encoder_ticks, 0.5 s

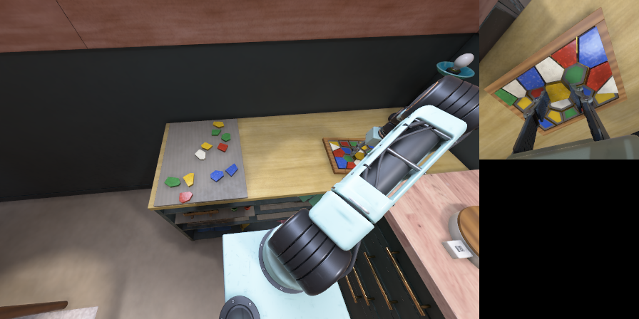R joints 57 60 6 70 1 39 -32, 445 -526 869, 19 -9 -98, 41 91 -1, 52. Torso joints 415. Base. Head -6 54. Camera -7 128 1541, 58 -6 -81, -10 -100 0
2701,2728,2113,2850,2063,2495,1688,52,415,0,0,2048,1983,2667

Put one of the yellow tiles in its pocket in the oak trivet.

2702,2732,2114,2850,2064,2491,1686,62,415,0,0,2048,1982,2665
